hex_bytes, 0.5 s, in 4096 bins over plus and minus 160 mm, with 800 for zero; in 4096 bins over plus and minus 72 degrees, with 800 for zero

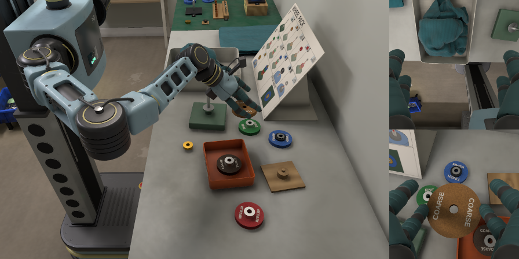R 136 542 726, 70 70 12, 17 0 -99, 83, tips 19 -50 131, 19 50 131, -19 41 133, -19 -41 133. L 37 319 1108, 0 100 0, -1 0 -100, 112, tips 19 66 131, 19 -66 131, -19 -66 131, -19 66 131. Base. Camera 716, -2 66 75, 100 3 0

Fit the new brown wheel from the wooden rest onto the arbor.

78133F4C67697FD89041E8008008008008008008008008008008008008007FC801800800800000800800800800800800800800800800800800800800800
